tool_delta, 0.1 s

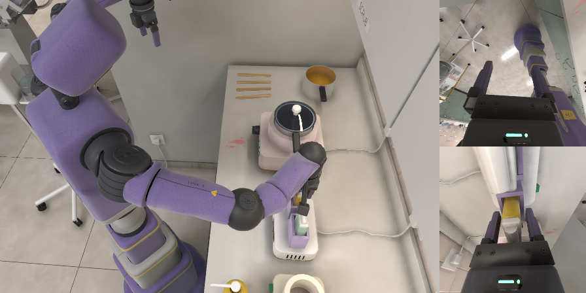R 186 788 430, 0 100 -1, -100 0 8, 44. L -242 591 887, 0 100 0, 64 0 -76, 68. Camera 946, -3 80 60, 100 4 0

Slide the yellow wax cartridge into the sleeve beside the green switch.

R500500481 L500500500500500500500
